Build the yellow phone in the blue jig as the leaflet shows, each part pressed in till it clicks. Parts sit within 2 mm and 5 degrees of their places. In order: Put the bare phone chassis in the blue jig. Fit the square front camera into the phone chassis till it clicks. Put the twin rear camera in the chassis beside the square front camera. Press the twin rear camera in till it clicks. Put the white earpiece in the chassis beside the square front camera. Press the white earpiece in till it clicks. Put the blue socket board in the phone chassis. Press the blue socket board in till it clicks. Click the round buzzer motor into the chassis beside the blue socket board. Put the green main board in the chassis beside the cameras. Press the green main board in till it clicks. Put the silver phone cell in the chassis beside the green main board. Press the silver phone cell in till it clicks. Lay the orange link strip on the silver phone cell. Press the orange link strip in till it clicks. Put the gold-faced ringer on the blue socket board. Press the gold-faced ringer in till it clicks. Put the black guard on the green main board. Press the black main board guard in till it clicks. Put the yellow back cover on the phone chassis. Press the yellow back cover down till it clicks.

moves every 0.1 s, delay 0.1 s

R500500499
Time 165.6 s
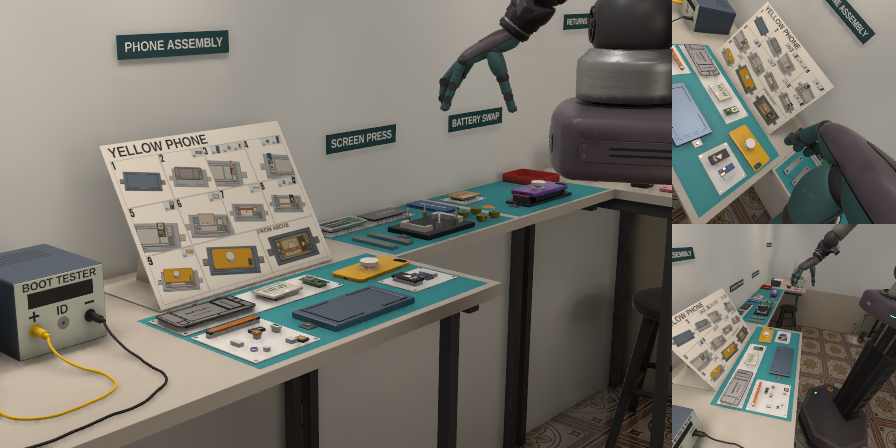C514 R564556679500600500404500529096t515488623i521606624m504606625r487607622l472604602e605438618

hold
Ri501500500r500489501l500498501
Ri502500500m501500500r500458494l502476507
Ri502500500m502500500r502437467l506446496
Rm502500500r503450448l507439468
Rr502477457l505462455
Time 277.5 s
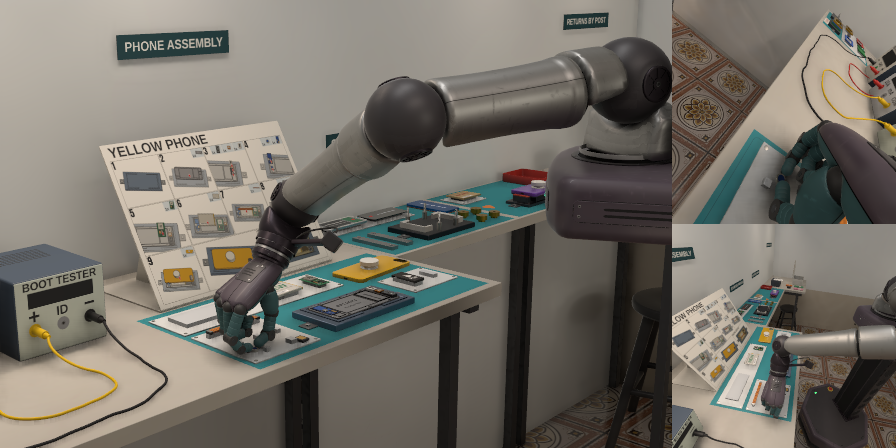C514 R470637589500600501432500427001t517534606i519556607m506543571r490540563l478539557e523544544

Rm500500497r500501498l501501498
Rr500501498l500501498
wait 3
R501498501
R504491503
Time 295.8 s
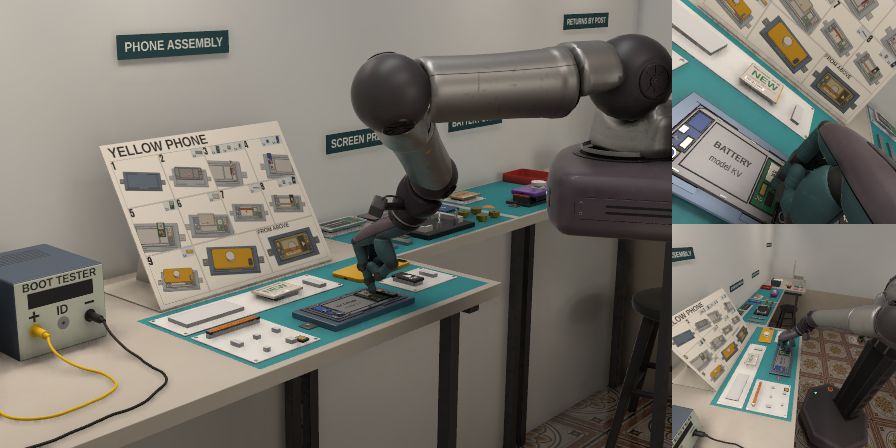C514 R517629645499600501428498570000t521544580i518543623m506544574r490540566l478539560e519537553

R503518497i499505502
Ri499506502
R503516496i498507503
R504507496
R504497496i498508503
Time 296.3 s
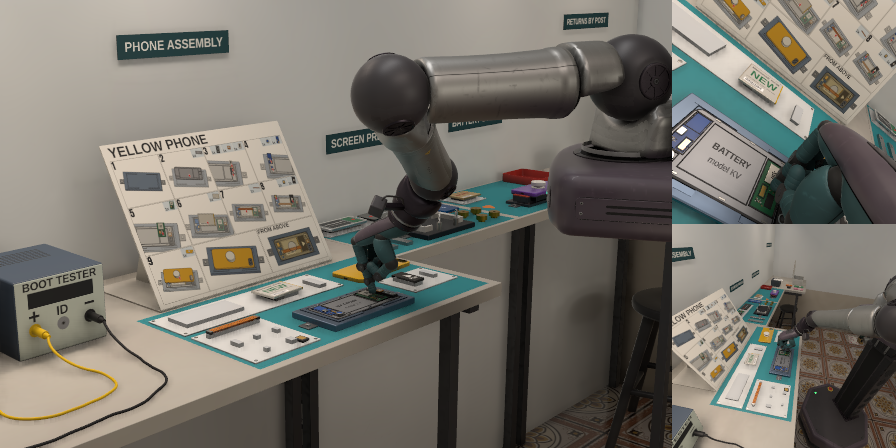C514 R516629645498600501428498570000t521543581i518542622m506544574r490540566l478539560e519538554

R503487497i498510503
R502479498i498509503
R501479500
Ri500501500
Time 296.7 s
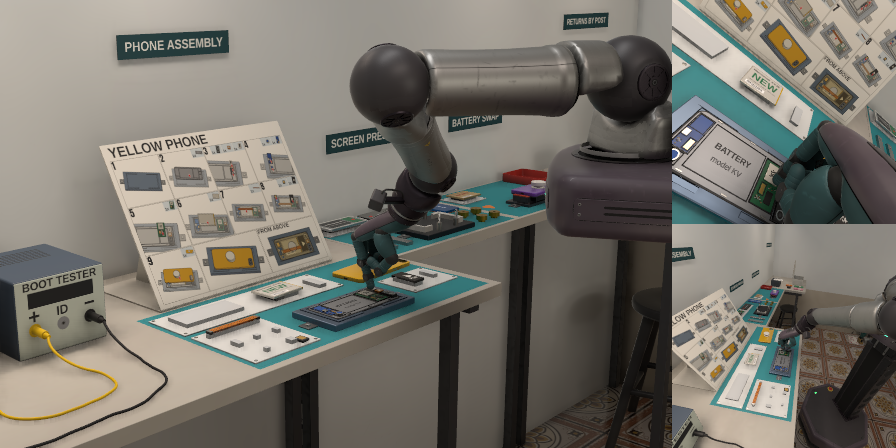C514 R517626644500600500428500569000t521544581i517551625m506544574r490540566l478539560e519535553

Ri501497499
R502498501i501496499
Ri500497499
Ri500499500
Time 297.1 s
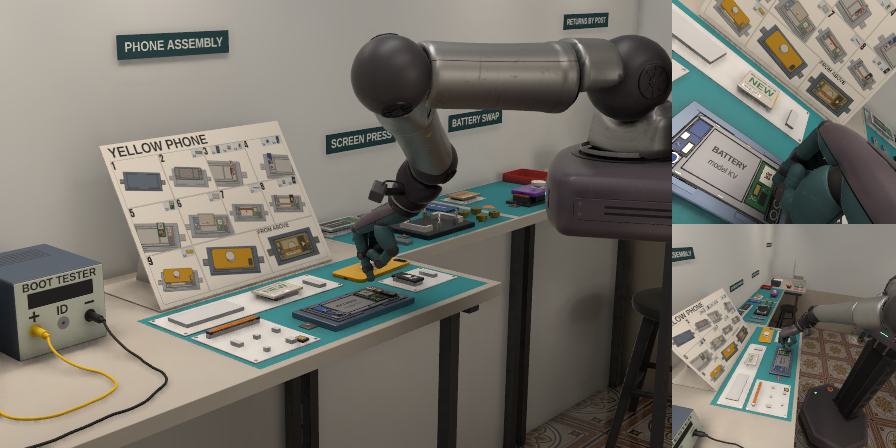C514 R517623644500600500428500569000t521544581i517549625m506544574r490540566l478539560e519532552

hold
Rt500500508i499509503
Rt498492529i498527504
Rt495467542i497545501
Rt495449533i499548497l501500500
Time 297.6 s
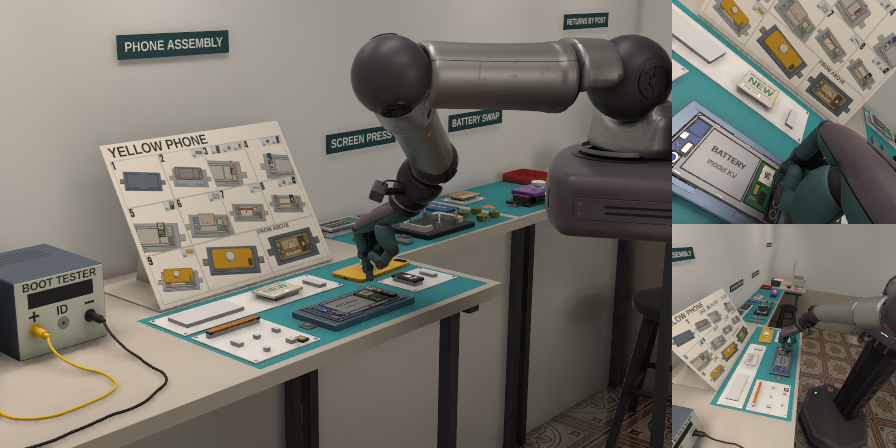C514 R517623644500600500428500569000t521544591i516557627m506544574r490540566l478539560e519531552

Rt496455514i500535495
Rt498472500
hold
hold
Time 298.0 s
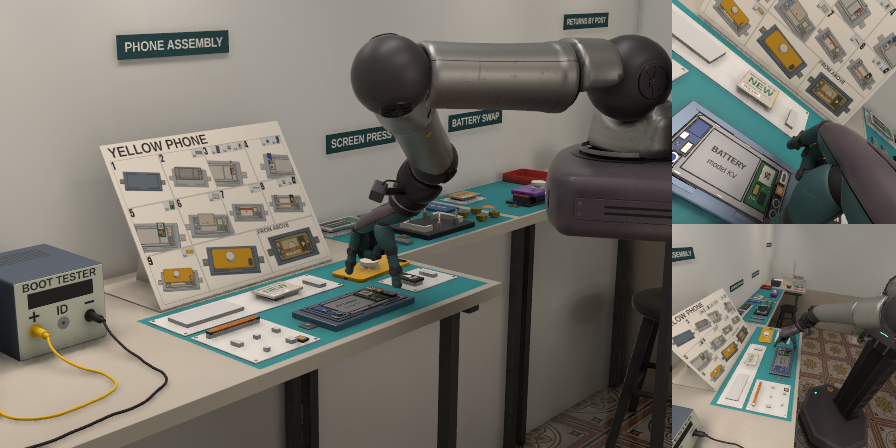C514 R517623644500600500428500569066t515493624i515604624m506544574r490540566l478538560e519532552

hold
R491499503t500510501i500494501
R481499506500499500500t500516500i500488501
R466499510t500515498i500488501
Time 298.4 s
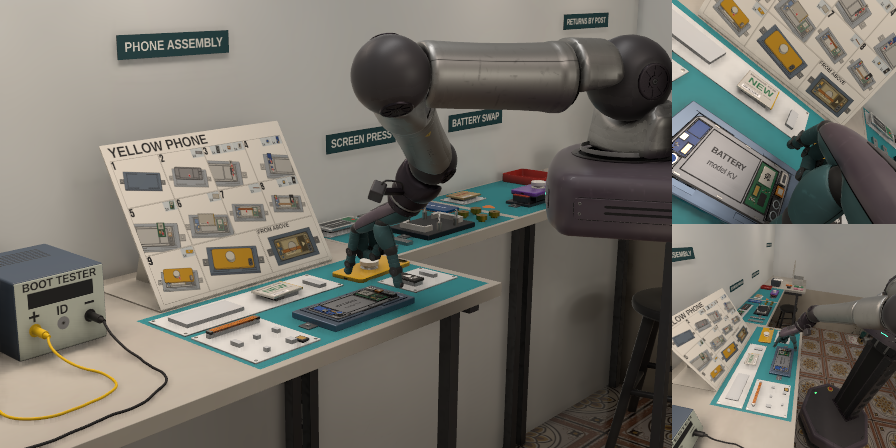C514 R516623645500600500428500569063t515494624i515601625m506544574r490540566l479538560e519531552

R455500513500498500500t500511493i500492499
R446501516500497500500i500491490
R441502517t500503495i500495494
R440504518500497500500t500502496i500496492
